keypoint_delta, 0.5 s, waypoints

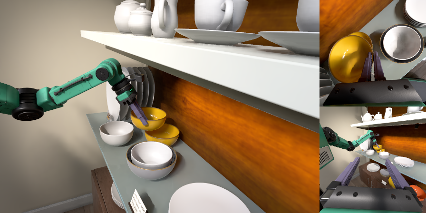R -317 178 94, 30 7 95, 94 10 -31, 80. L -35 315 688, 56 83 -1, -15 10 -98, 6. Camera 1351, 2 34 94, 100 -7 0

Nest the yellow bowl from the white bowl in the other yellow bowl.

R500500500499500500499499500 L561536498504499514500500503
